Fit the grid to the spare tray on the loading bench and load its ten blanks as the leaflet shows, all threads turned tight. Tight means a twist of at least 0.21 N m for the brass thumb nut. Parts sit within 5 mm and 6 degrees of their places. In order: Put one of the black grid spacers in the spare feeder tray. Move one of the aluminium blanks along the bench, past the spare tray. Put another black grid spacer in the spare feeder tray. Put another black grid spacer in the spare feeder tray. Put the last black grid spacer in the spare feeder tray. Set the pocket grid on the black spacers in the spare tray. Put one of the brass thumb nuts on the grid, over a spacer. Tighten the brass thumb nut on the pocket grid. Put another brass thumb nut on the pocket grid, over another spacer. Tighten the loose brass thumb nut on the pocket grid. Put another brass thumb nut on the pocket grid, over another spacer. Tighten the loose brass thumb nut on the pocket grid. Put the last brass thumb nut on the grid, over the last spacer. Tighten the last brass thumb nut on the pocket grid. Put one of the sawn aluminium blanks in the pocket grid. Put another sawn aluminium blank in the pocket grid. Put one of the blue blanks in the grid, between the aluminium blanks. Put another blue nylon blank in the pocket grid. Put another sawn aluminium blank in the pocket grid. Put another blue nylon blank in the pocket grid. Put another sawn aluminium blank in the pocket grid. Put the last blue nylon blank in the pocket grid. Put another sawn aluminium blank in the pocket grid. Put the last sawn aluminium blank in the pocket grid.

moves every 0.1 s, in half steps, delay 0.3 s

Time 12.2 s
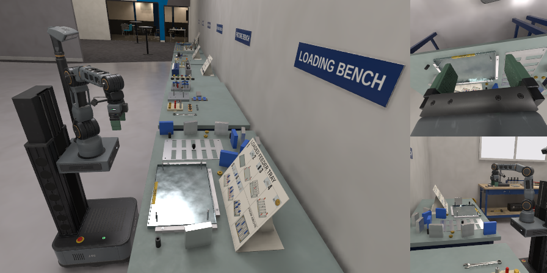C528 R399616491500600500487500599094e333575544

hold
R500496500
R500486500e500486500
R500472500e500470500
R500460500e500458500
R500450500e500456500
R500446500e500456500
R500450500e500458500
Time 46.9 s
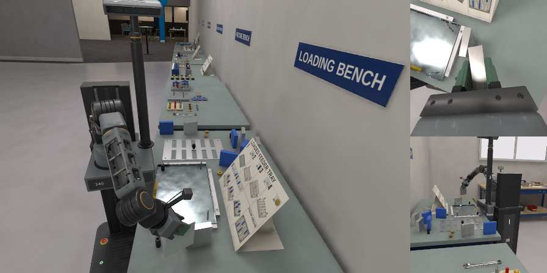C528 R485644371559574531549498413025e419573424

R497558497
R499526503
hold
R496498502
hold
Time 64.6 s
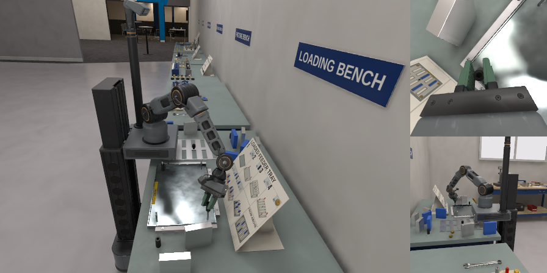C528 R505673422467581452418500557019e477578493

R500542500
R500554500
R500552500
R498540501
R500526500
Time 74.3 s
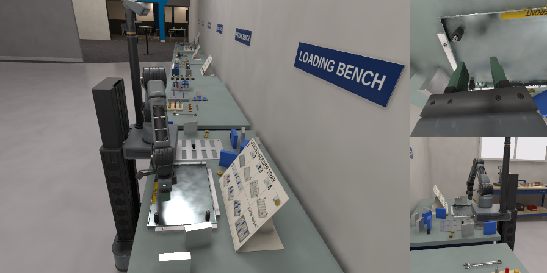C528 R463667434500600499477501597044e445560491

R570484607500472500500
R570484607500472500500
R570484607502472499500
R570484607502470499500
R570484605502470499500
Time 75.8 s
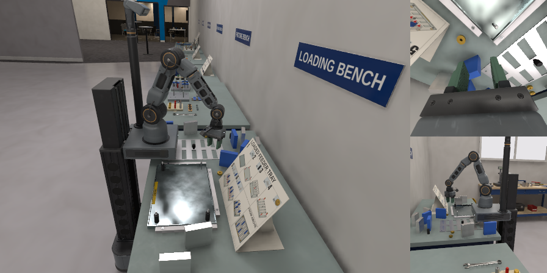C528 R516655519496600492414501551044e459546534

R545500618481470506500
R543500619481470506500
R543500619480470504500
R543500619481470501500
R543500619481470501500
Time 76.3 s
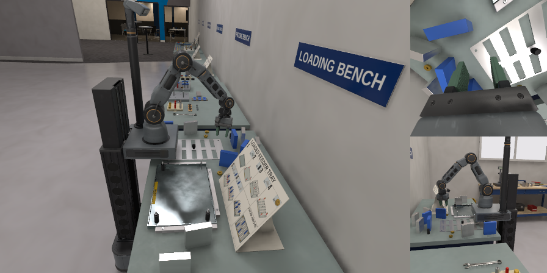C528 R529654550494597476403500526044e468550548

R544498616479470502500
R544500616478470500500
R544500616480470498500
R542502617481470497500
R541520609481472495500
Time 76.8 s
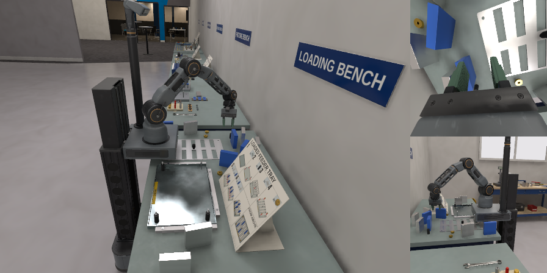C528 R540654581500590457400500499044e477561567

R537548595483476496500
R525582559490484498500
R511600521
R503590501
R502566499
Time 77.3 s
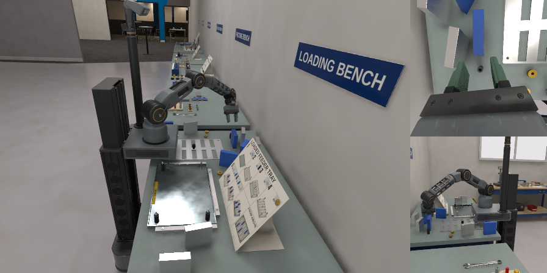C528 R551663610515581443403499474044e485588589

R500534500
hold
hold
hold
R502524499499500498500
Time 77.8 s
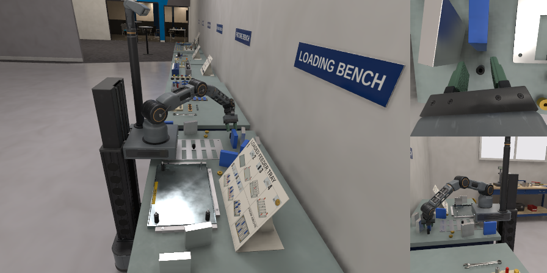C528 R552677611515581444404500473044e487597591

R503548497499500498460
R501558497498500501460
R502550499500500500460
R499530498500500500461
hold
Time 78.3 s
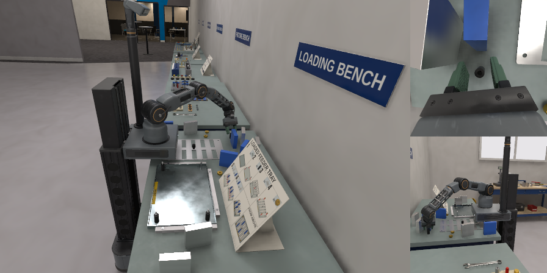C528 R552684610516581443404500473043e488600591

R500500500
hold
hold
hold
hold
R500476500
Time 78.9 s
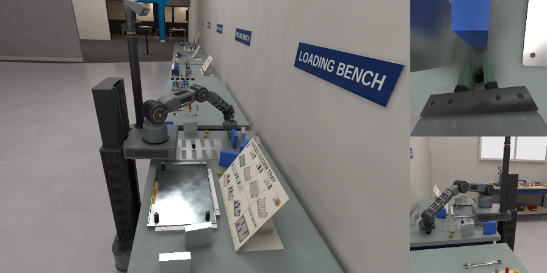C528 R552689610516581443404500473019e489605592

R500448500
R500416500
R499394498500500500500
R500382494
R497384482
R492414445
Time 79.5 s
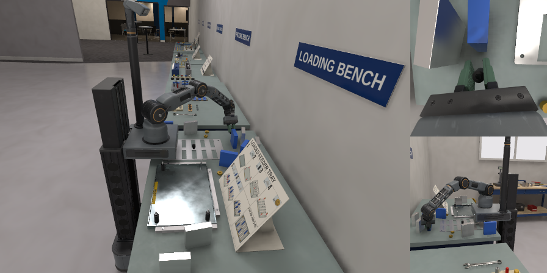C528 R552676610516581443404500473019e487598591

R488448408
R484478383
R482496380
R484504379
R484504377
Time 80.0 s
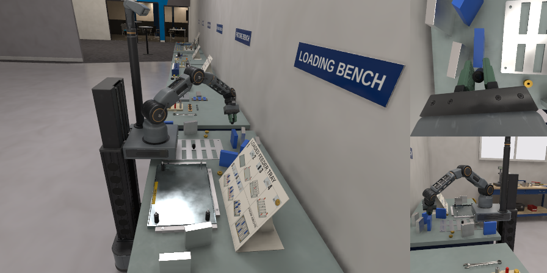C528 R550654596516581444404500473019e482576582

R482504378
R482504380
R484504383
R483504392
R487502417
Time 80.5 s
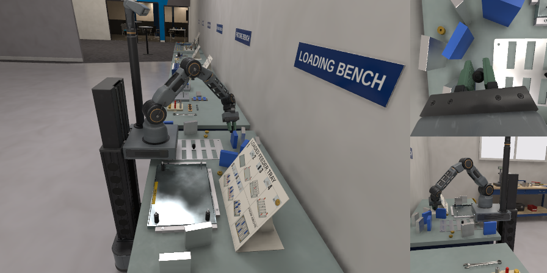C528 R545655564516581443404500473019e478562566

R491502443
R496502469
hold
hold
hold
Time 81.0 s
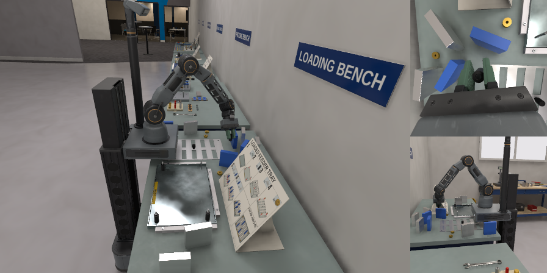C528 R541656541516581443404500473019e476556554

hold
B499500500
B492500500
B480500500
B466500500
B453500501
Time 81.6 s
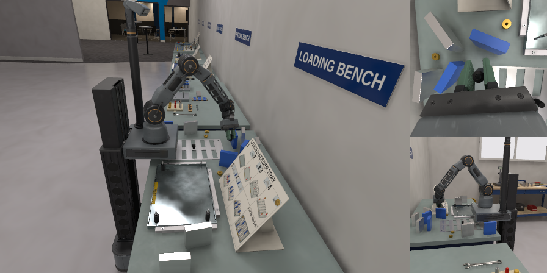C528 R541656541516581443404500473019e476556554

B444500501
B439500501
B439500500
B442500500
B448500500
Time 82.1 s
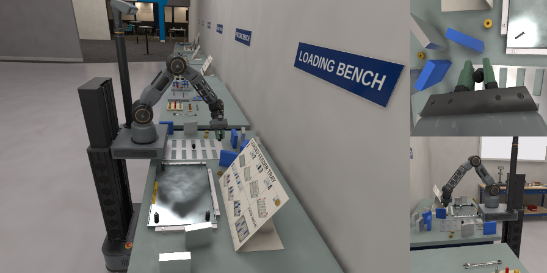C528 R522656540516581443404500473019e456556553

B458500501
B471500501
B487500500
hold
hold
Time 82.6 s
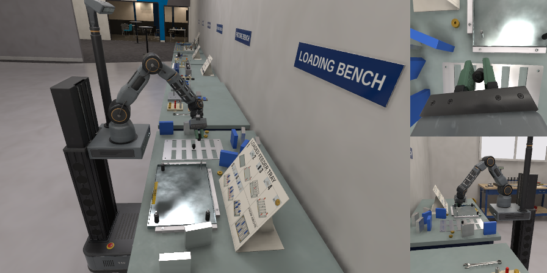C528 R493656538516581443404501473019e428556551

hold
hold
hold
R508506482
R514510462
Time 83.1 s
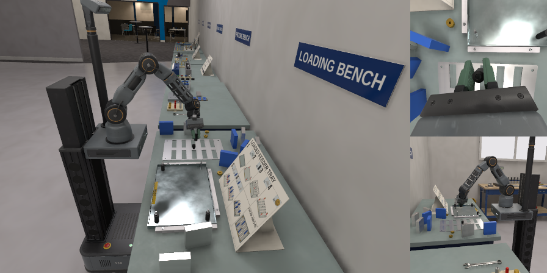C528 R490656538516581443404500473019e424556551

R522518439
R529522425497500499500
R530528421
R528530426
R519532451
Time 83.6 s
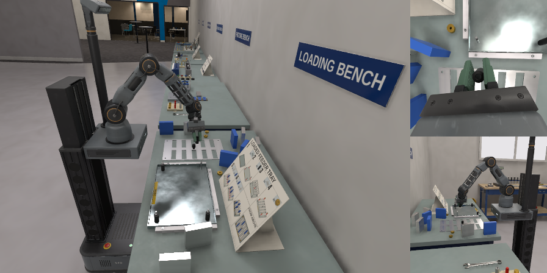C528 R493659528516581443404500473019e429558546

R509532479
R503520497
R500506500
hold
hold
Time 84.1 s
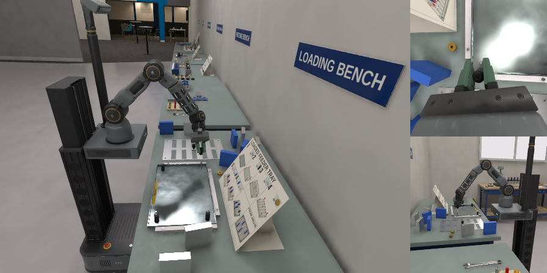C528 R498666515516580442404500473019e434563541

R502512490
R506522478
R505526476
R503524481
R502522490
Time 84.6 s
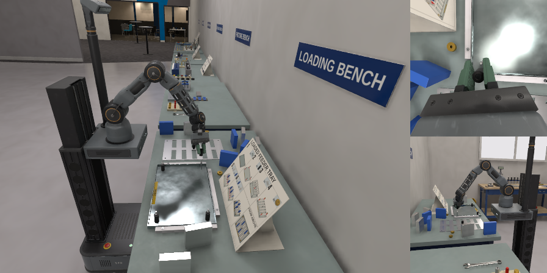C528 R499668514516580442404500473019e435564541

R503520497
R500514500
hold
hold
hold
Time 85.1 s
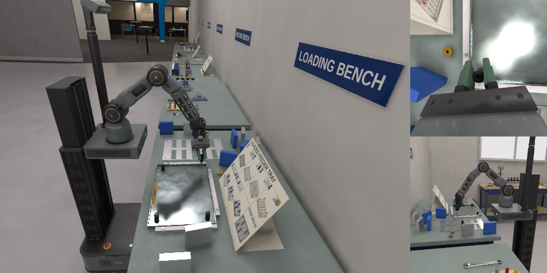C528 R500674510516580442404500473019e439568539

R500522500
R500542500
R500554500
R500550500
R500538500
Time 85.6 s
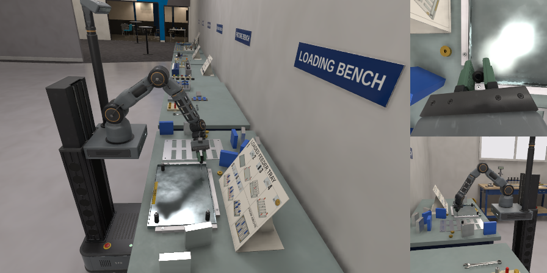C528 R500679510516580442404500473019e442571539

R500526500
R500512500
R500504500
hold
hold
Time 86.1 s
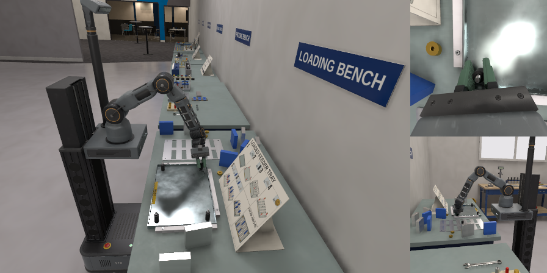C528 R500688510516580442404500473019e446577539

R500502500500502500513
hold
R500502500500500500500
hold
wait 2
R500484500
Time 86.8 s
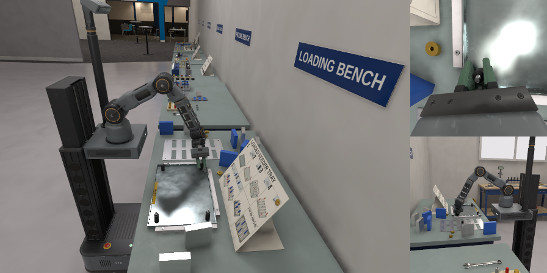C528 R500688510516580442404500474019e446577539

R500458500
R499428507504500500518
R494402522512500504500
R487402551530500509500
R478430587550500516500
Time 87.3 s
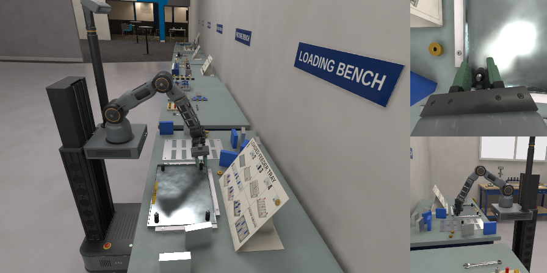C528 R500685510516580442404500473032e444575539

R472466615562500518500
R471494633562500520500
R470516636553500517500
R469530634537500511500
R468540626522500506500
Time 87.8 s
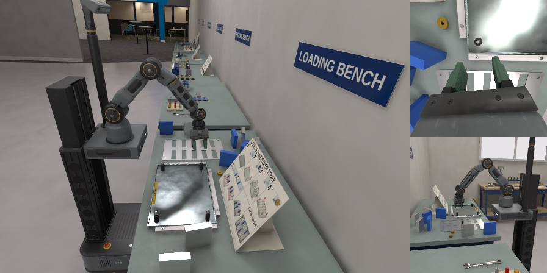C528 R495665528509595471404501473050e430559540

R471544618
R476548594
R487546562
R493534529
R496518510
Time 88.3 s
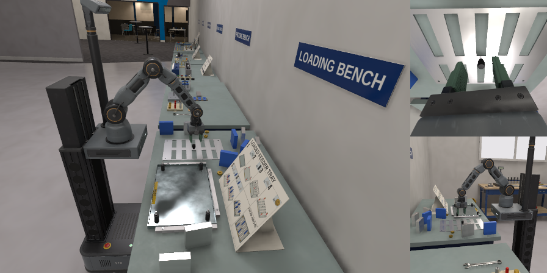C528 R488673562500600499404500473050e431561550

hold
hold
hold
R500524500
R499548498500500500460
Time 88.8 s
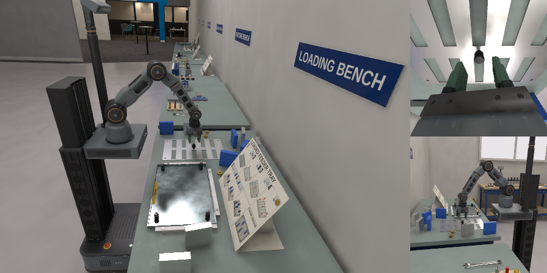C528 R486680570500600500404500473050e434565555

R499558498501500502460
R499550498502500499460
R499530498
R500512500500500500460
R500500500500500500464
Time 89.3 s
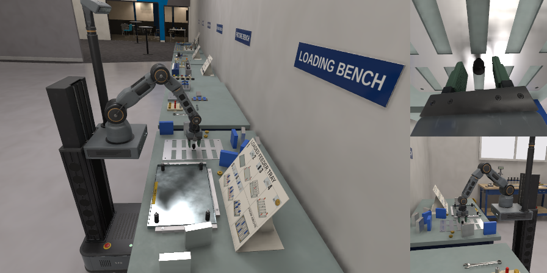C528 R486689570500600500404500473049e438570556

hold
hold
hold
hold
R500474500
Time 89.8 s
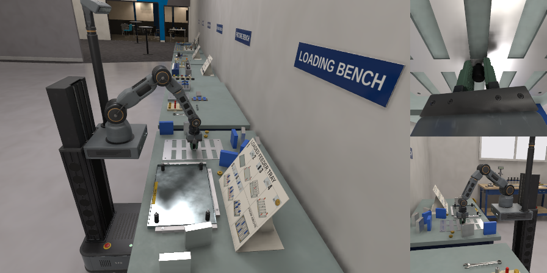C528 R486692570500600500404500473021e440572557

R500446500
R503408501
R499384498
R500376485500506500500
R498386464500516500500
R495422426500532500500
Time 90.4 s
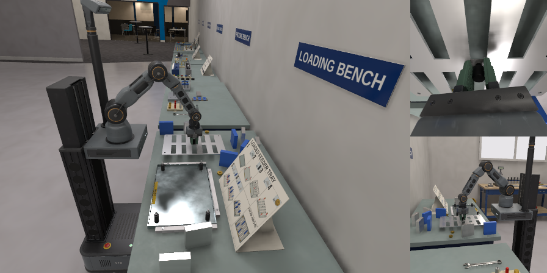C528 R486679570500600500404500473021e435566555

R491456395499546498500
R491480378500552500500
R492486376500552500500
R489490375500554500500
R490490376500554500500
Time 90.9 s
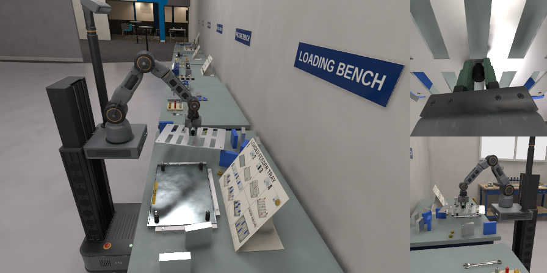C528 R484659552500600500400500500021e422553545

R492490376500554500500
R492488376498552501500
R491488374498554501500
R491490374498554501500
R491490374497554499500
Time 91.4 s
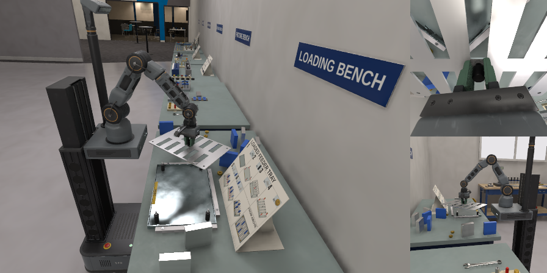C528 R481657520500600501412499548021e419551532

R491490374499554498500
R491492374500552500500
R492498378498550501500
R494526396497544499500
R495552424497532499500
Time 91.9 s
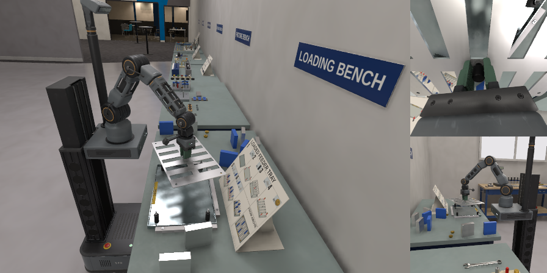C528 R478656487500600501446499584021e418553519

R496560458500518500500
R500550485
R501526497
hold
R500494500
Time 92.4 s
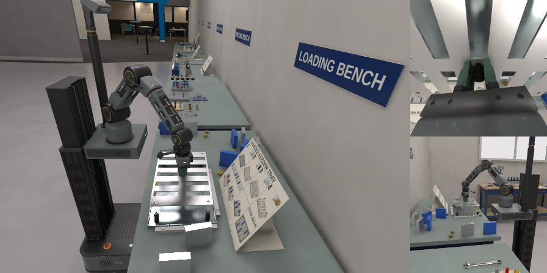C528 R476666466500600501474499596021e423562506

hold
R501498502
R500510500499498498500
R500522500
R500526500500498500500
R500522500
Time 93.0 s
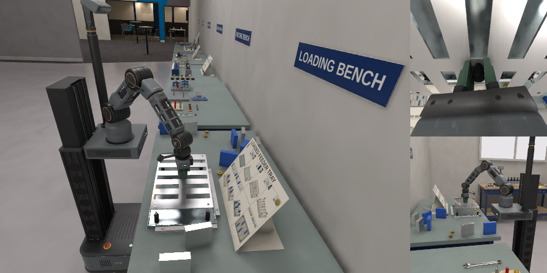C528 R476669466500600501473499596021e425564504

R498518501
R498516501
hold
hold
R499492503
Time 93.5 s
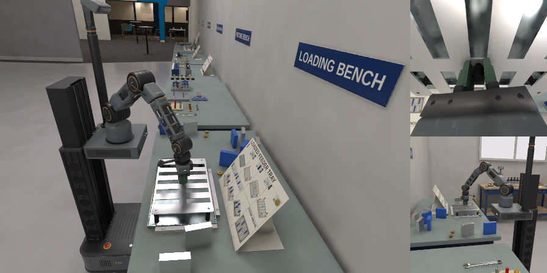C528 R476676466501600500472500596021e427567503

R499474503
R500458500
R499456498
R500472500
R500488500
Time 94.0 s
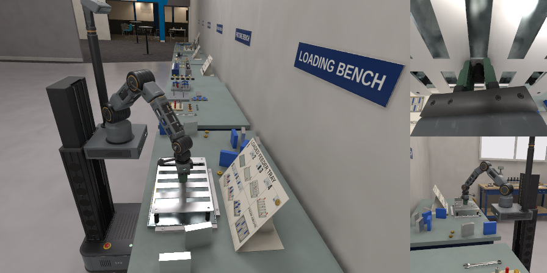C528 R476673466500600501472499596021e426567503

hold
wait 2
R500508500
R500522500499500498500
R498526501
R498522501
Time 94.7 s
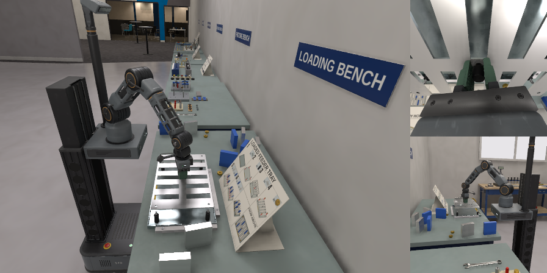C528 R476669466501600501472500596021e425564504

R498518501
R500514500
R500508500
hold
hold
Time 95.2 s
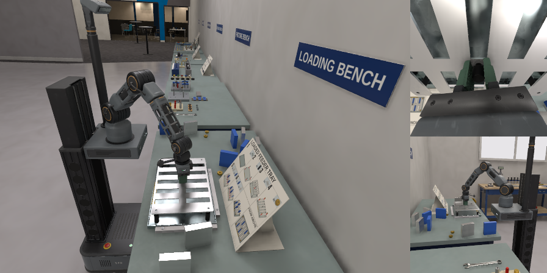C528 R476676466501600500472500596021e427567503

hold
hold
R501500502
R501508502
R500512500
R500512500
